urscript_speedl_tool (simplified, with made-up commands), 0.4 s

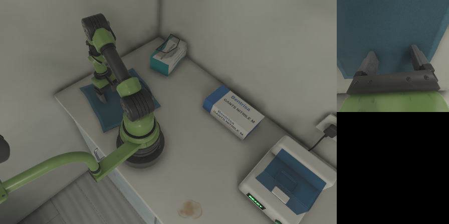R -195 786 608, 19 97 -18, -69 0 -73, 80. Camera 809, 5 83 55, 100 -6 0

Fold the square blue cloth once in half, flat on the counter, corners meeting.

speedl(in_tool([0.092, -0.066, -0.052, -0.13, 0.03, 0.44]), a=5)
rq_move(50)
